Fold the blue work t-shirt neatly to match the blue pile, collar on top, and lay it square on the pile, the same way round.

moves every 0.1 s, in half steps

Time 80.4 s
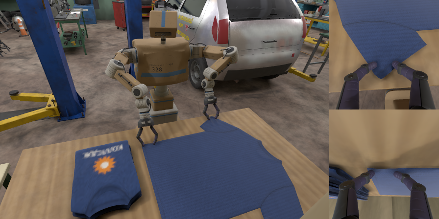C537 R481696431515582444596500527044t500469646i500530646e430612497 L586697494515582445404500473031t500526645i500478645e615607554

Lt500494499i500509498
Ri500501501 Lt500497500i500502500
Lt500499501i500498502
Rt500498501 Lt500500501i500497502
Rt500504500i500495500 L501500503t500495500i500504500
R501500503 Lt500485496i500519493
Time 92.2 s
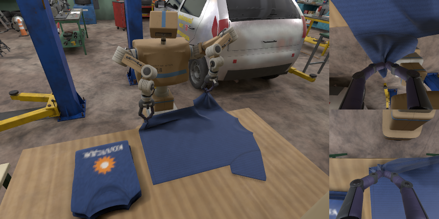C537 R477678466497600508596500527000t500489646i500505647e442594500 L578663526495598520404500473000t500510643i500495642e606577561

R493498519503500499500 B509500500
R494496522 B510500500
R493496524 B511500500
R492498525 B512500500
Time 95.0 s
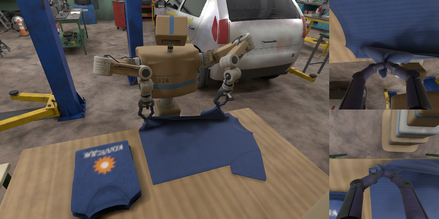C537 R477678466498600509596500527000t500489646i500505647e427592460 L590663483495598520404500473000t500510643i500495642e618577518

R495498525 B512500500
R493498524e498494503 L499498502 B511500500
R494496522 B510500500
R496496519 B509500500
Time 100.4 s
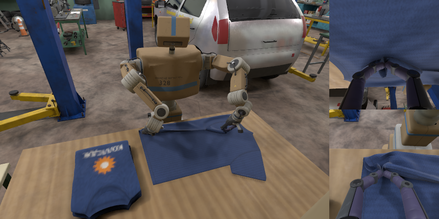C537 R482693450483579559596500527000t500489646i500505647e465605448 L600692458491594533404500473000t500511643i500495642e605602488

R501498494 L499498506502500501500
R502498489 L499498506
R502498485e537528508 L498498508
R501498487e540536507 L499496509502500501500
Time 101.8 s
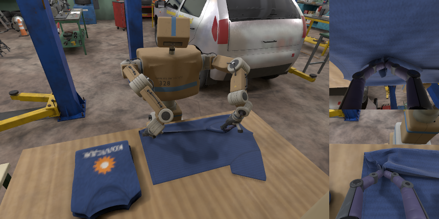C537 R484693445483579559596500527001t500489645i500506646e473612450 L600692459490593534404499473000t500512643i500495642e605602488

Rt500480500i500525500 Lt500520503i500475505
Rt500478501i500528501 Lt500520503i500473505
Rt500488501i500517501 Lt500510501i500485502
Rt500497500i500506500 Lt500502500i500495500
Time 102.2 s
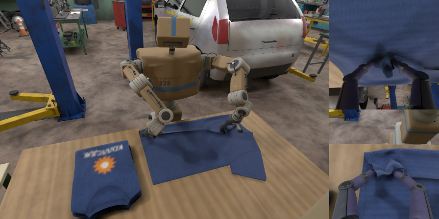C537 R483693445483579559596500527047t500468646i500531646e473612450 L600692459490593534404500473046t500532646i500469647e605602488

hold
Rt500501500i500499500
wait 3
R497496505 L499496502
hold
hold
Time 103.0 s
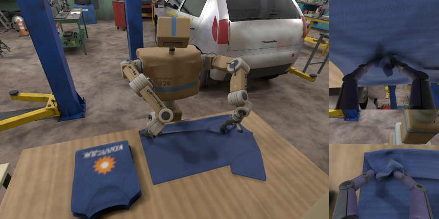C537 R483693445483579559596500527045t500469646i500531646e473612450 L600692459490593534404499473045t500531646i500470647e604602488

hold
L500496504
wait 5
R496498507
hold
hold
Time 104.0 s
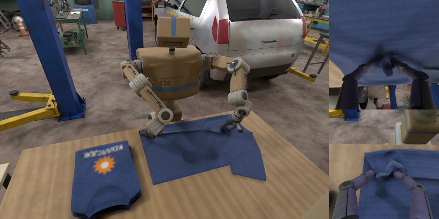C537 R483693445483579559596500527045t500469646i500531646e473612450 L600692459490593534404499473045t500531646i500470647e604602488

hold
R497498505497500498500 L500498500498500499500
R497498501492500498500 L500498496495500497500
R496498500490500497500 L501498494493500496500
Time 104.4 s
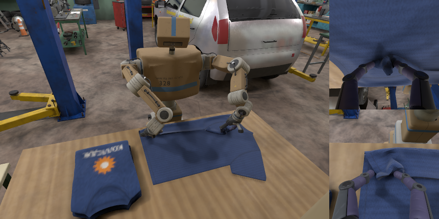C537 R483693445484581556596500527045t500469646i500531646e470611449 L600692457491594532404500473045t500531646i500470647e605602488

R495496497490500497500 L502498492492500498500
R496496495489500496500e471484494 L503498490491500499500
R498496492486500496500 L504498489489500498500
R497496489486500496500 L505498487489500496500
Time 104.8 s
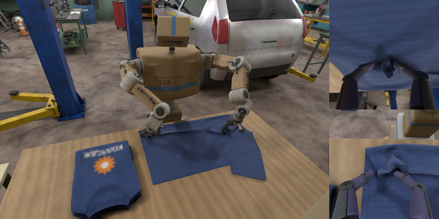C537 R483693443486585550596500527045t500469646i500531646e463607447 L601692455492596527404500473045t500531646i500470647e607601489

R497496489484500495500e470486496 L505500484487500495500
R496494486482500494500e469480498 L506498482486500496500e511510504
R499494486482502494500e469480501 L506496482484500495500e514508504
R500494484482502494500 L507496481482500494500e515502506
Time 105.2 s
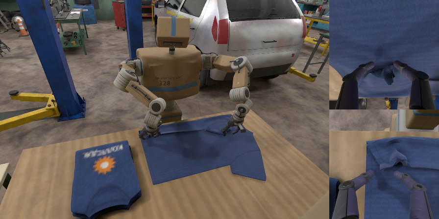C537 R483692439489591539596500526045t500469646i500531646e456604447 L603692450496599516404500473045t500531646i500470647e610601490

R499492481481500493500 L506494478481500493500e517500507
R499488481479500492500 L507490476480500495500e519494511
R500484479478500494500 L510486476478500494500e521490515
R502480478478500494500 L510480476475500495500
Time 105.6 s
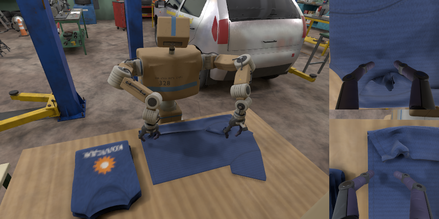C537 R483690434493597525596500527045t500469646i500531646e449600447 L605691444500600502404501473045t500531646i500470647e614599493

R502476478478500494500 L509476477474500494500
R502472478478500494500 L507472476475500492500
R503472476478500494500 L506472478476500493500
R503472476478500494500 L505470480476500493500
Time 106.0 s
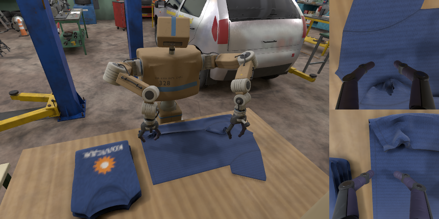C537 R484685428497599510596500527045t500469646i500531646e443596448 L606685438505599485404500473045t500531646i500470647e619596497

R505468475478500494500 L506468482476500493500
R505464475478500494500 L505466484476500493500
R505464475478500494500 L504464486478500494500
R504464477481500493500 L503464488480500495500
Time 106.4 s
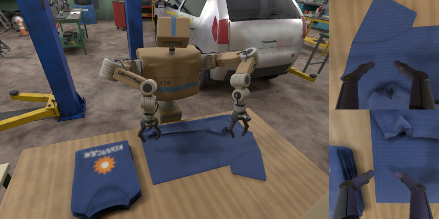C537 R485679422502600495596500527045t500469646i500531646e439592450 L608679434509595469404501473045t500531646i500470647e623592502

R505464480481500493500 L503466488481500496500
R504466481482500494500 L503468490484500495500
R506468482486500496500 L504468493486500496500
R505472484488500497500 L501470494488500497500
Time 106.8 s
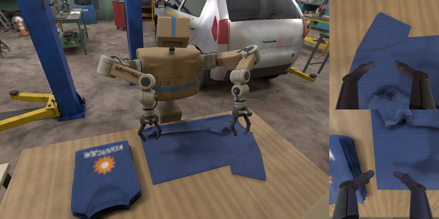C537 R486673418505599485596499527045t500469646i500531646e436589452 L608673432512591460404500473045t500531646i500470647e625590505

R504476489489500498500 L500476496490500497500
R501484494
L499494502497500498500
R499498502498500499500
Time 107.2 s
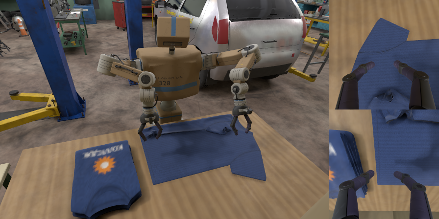C537 R487670416506598480596500527045t500469646i500531646e436587453 L609670431513588455404501473045t500531646i500470647e625589506

hold
hold
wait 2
R500498500
hold
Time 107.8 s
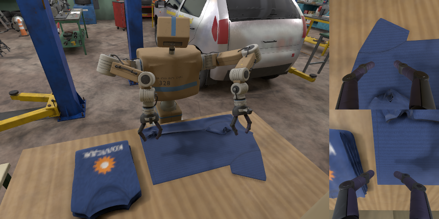C537 R487670415506598479596500527045t500469646i500531646e436588453 L609670431513588455404500473045t500531646i500470647e626589506

R500498500
hold
hold
hold
R501498514 L496496511503500502500t500488500i500512500
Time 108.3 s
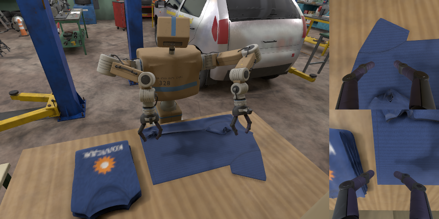C537 R487670415506598479596500527045t500469646i500531646e436588453 L608670431513588455404500473044t500531646i500470647e626589506

R501500526502500501500e503494502 L492498521508500502500
R499504537 L487498530510500503500t500488500i500512500
R501506542504500500500 L483500532510500503500t500496499i500505499
R500508547504500500500 L483502537512500503500t500487495i500518493
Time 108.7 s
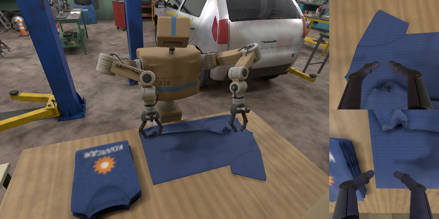C537 R487671423506598481596499527045t500469646i500531646e435587453 L606671437511592461404500473018t500517646i500483646e626588507

R501510549504500500500 L483504541516500505500t500495499i500506498
R500514551504500500500 L481504544518500506500t500487495i500518492
R501516554506500501500 L479506548519500504500t500500501i500501501
R499518553506500501500 L479508548519500504500t500491497i500513495
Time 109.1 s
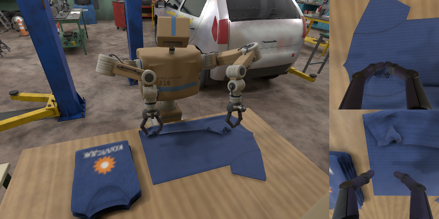C537 R488675433505599484596500527045t500469646i500531646e434588453 L602672446508596472404501473000t500509643i500494642e625587507

R501520554506500501500 L480510551520500505500t500506503i500491505
R501524554506500501500 L480510553519500507500i500491504
R500528551506500501500e515508495 L480512553519500507500t500506502
R499532548506500501500e516512493 L480514553519500507500
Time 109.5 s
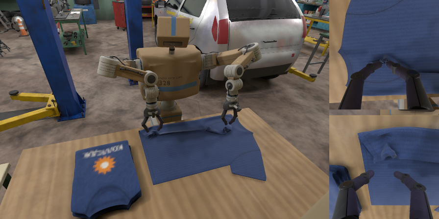C537 R488681443504599488596500527045t500469646i500531646e436589452 L598675457504599485404500473010t500514646i500487646e626587507

R500532544505500503500 L482516550519500504500
R499532537506500501500 L486518540517500503500
R499532525 L490520529514500504500
R498530515 L493522519511500504500
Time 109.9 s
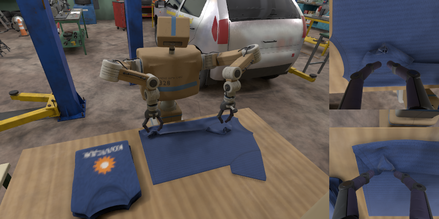C537 R488688450503600491596499526045t500469646i500531646e439593450 L595680464502600496404501473012t500514646i500486646e626589506

R499528509 L496524511508500502500
R499526506 L498524508e494508490
R500522504 L498524508502500501500e494510490
R500518504500500500500 L499518506502500501500
